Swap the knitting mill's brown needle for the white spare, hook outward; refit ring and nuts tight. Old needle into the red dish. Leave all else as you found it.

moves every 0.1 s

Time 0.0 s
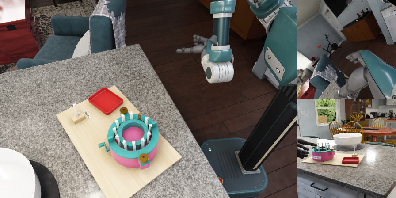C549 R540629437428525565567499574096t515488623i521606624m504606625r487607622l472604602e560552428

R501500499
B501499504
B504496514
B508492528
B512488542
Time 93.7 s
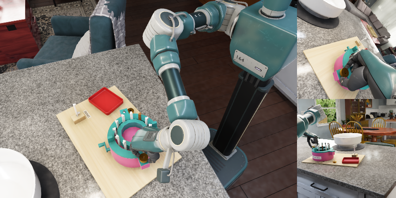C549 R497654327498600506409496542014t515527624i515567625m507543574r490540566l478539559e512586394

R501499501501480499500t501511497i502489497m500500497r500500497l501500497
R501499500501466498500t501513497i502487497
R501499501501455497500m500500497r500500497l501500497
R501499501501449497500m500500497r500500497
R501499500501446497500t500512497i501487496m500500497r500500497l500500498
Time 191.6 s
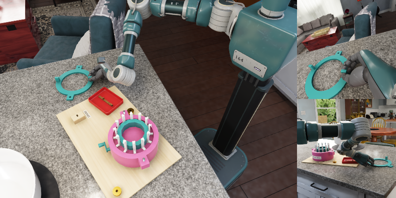C549 R434673437421561499498499600004t515539624i523558625m506558624r490541557l480538554e494606479

R507475495
R514470488500499501500
R523470477500497502500
R531475469500496502500
R534477464500495502500e494493481
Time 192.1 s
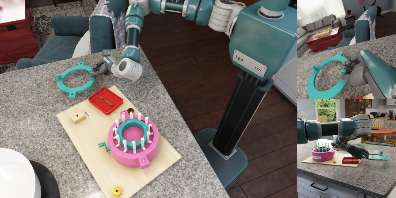C549 R443660428420560496494499600004t515539624i523558625m505558624r490541557l480538554e494602478

R535478463500495502500e493486474
R536478463500495502500e493477469
R536478463500495502500e495468462
R536478464500495503500e499460456
R536477464500496503500e503459454
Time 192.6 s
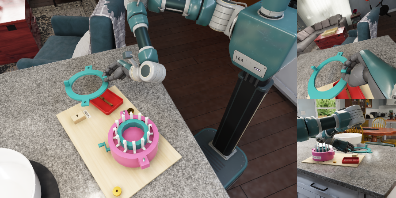C549 R460648409419557488485499599004t515539624i523558625m505558624r490541557l480538554e491589460

R536477465499496502500e507463455
R536478464499495501500e511466455
R536478464500495502500e513469456
R536478464500495502500e517472456
R536480463500495502500e522471455
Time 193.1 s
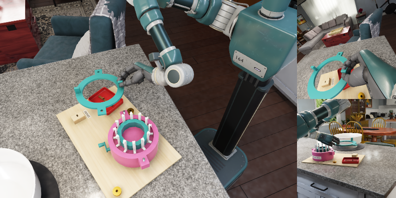C549 R478637390418554481477499597004t515539624i523558625m505558624r490541557l480538554e497571436

R537483463499495502500e530467453
R538488462499495502500e538466449
R538493462499495502500e538476451
R537500462500495502500e530493455
R535505463500495502500
